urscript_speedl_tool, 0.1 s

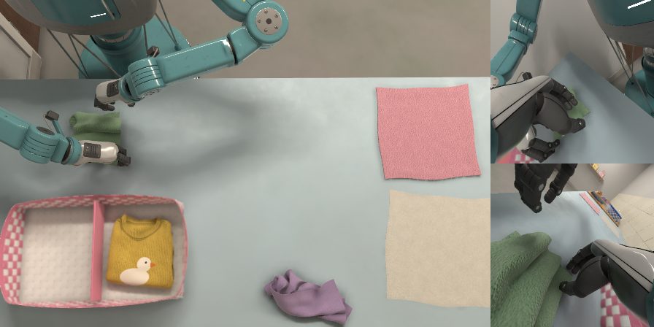R -346 1245 311, 2 100 0, 100 -2 0, 28, tips 15 25 125, 21 68 125, 4 68 125. L -316 1180 440, -1 100 0, 100 1 1, 31, tips 15 -24 125, 21 -70 125, 4 -70 125. Base. Camera 2042, 0 97 23, 100 0 0

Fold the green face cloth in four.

speedl(in_tool([0.000, 0.000, 0.000, 0.00, 0.00, 0.00]), a=5) # right
rq_move(208) # right
set_thumb([0.000, 0.000, 0.000]) # right
set_index([0.000, 0.000, 0.000]) # right
set_middle([0.000, 0.000, 0.000]) # right
speedl(in_tool([0.000, 0.000, 0.000, 0.00, 0.00, 0.00]), a=5) # left
rq_move(171) # left
set_thumb([0.000, 0.000, 0.000]) # left
set_index([0.000, 0.000, 0.000]) # left
set_middle([0.000, 0.000, 0.000]) # left
set_base([0.000, 0.000, 0.00])
